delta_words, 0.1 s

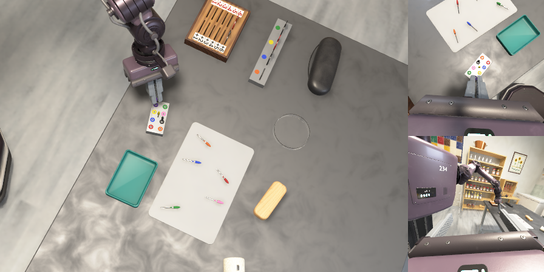R -508 1109 275, 55 7 83, 81 -27 -52, 110. L 68 1334 587, 17 92 -35, -90 0 -43, 4. Camera 1388, 12 93 35, 99 -13 0

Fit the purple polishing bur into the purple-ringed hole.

R right 0 tipaway 0 L down 4 away 1 close 4
